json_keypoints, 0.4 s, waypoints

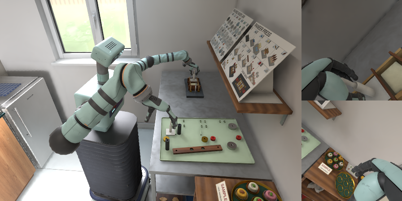R 455 -325 437, 0 0 -100, 100 0 0, 81, tips 13 -10 103, 18 89 104, 3 90 105. L 499 689 128, 3 6 -100, -96 -28 -4, 26, tips 13 -20 105, 21 -59 106, 5 -59 105. Base. Camera 580 -806 874, -25 78 -57, 96 28 -4
{"right": {"points": [456.0, -324.9, 557.0, 405.2, -325.2, 437.3, 505.8, -325.2, 436.8], "thumb": [12.6, -10.3, 103.3], "index": [17.8, 89.0, 104.3], "middle": [3.4, 89.6, 105.3]}, "left": {"points": [496.3, 682.0, 247.6, 477.2, 682.5, 126.9, 521.7, 695.2, 128.8], "thumb": [13.0, -20.1, 104.7], "index": [20.8, -59.2, 105.6], "middle": [5.5, -58.7, 104.9]}, "base": [0.0, 0.0, 0.000]}

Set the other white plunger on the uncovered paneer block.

{"right": {"points": [456.0, -325.1, 557.0, 405.2, -325.3, 437.2, 505.8, -325.4, 436.8]}, "left": {"points": [496.1, 682.1, 316.9, 475.6, 682.2, 196.1, 522.9, 695.7, 198.1], "thumb": [13.1, -18.3, 104.6], "index": [20.1, -59.8, 105.6], "middle": [5.4, -60.4, 104.9]}}
